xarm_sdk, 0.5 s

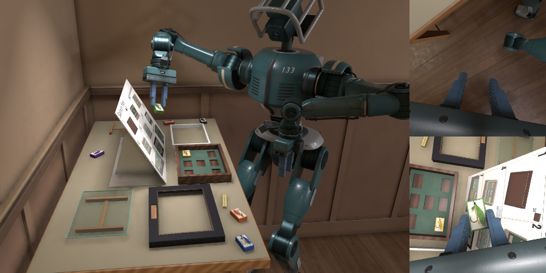R 474 -255 246, 36 24 -90, 87 -43 24, 29. L 362 198 89, -1 0 -100, -100 0 1, 36. Base. Camera 1334 618 648, -73 -56 -40, -62 79 2
right.set_servo_cartesian([474.2, -255.4, 246.0, 165.4, -21.2, 69.2])
right.set_gripper_position(221)
left.set_servo_cartesian([362.0, 198.5, 89.2, 179.6, 0.3, -89.9])
left.set_gripper_position(275)
base.move(0.0, 0.0, 0.0)

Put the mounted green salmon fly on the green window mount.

right.set_servo_cartesian([439.2, -167.4, 161.4, 168.9, -21.8, 60.8])
right.set_gripper_position(0)
left.set_servo_cartesian([362.2, 198.6, 88.9, 179.6, 0.3, -89.9])
base.move(0.2, 0.0, 0.0)
